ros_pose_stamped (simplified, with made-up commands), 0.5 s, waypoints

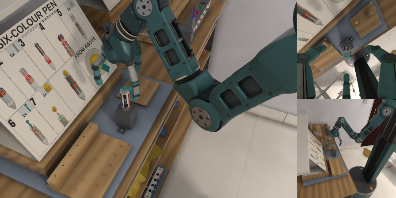R 485 -87 190, 0 0 -100, -90 -44 0, 113, tips 0 -67 153, 55 32 153, -56 32 153. Base. Camera 146 419 760, 32 -61 -73, -89 -46 0
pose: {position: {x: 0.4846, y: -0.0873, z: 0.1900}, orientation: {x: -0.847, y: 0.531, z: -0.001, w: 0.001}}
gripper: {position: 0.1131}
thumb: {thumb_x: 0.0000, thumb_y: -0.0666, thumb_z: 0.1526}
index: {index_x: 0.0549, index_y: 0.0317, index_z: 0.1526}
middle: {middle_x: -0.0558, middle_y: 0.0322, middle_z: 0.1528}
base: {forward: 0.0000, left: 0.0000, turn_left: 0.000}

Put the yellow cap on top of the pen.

gripper: {position: 0.0945}
thumb: {thumb_x: 0.0000, thumb_y: -0.0610, thumb_z: 0.1532}
index: {index_x: 0.0462, index_y: 0.0266, index_z: 0.1525}
middle: {middle_x: -0.0473, middle_y: 0.0273, middle_z: 0.1528}
